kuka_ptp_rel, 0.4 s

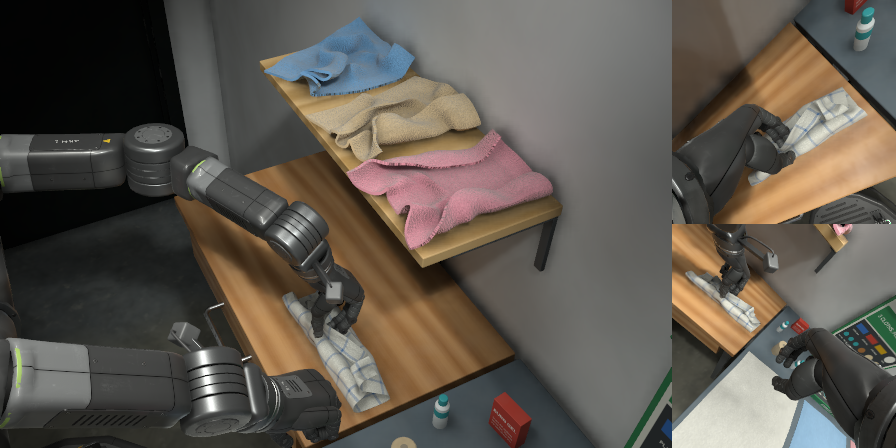R joints 18 146 -29 126 -23 18 152, 384 -395 968, 0 0 -100, 98 18 0, 20, tips 15 29 124, 24 64 125, 6 65 125, -10 40 66, -21 39 60. L joints 94 -14 -84 56 64 -86 69, 532 -166 832, -31 0 -95, -95 0 31, 10, tips 15 -32 125, 24 -58 126, 6 -54 126, -10 -41 66, -21 -39 60. Torso joints 191. Base. Camera 207 -861 1771, 32 66 -68, 89 -45 -1

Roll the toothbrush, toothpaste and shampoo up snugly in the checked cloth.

L: PTP_REL {A1 0.04, A2 -0.93, A3 0.28, A4 -2.48, A5 0.51, A6 -0.03, A7 -1.59}
L: GRIP(0.0)
L: SET_thumb({thumb_x 0.1, thumb_y -7.6, thumb_z -0.9})
L: SET_index({index_x 0.1, index_y 6.8, index_z -0.8})
L: SET_middle({middle_x 0.0, middle_y 5.5, middle_z -0.8})
